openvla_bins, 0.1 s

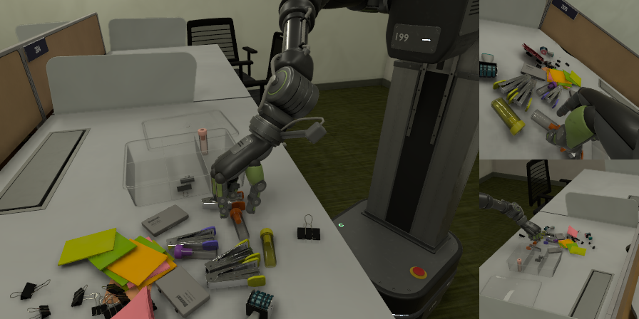R -4 84 555, 7 93 35, -97 14 -20, 19, tips 16 27 113, 18 74 113, 6 50 71, -12 46 64, -26 44 58. Camera 381, -3 -87 -49

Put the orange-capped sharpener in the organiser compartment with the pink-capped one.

128 131 130 128 128 128 57 128 128 128 128 128 128 128 128 128 128 128 128 128 128 128
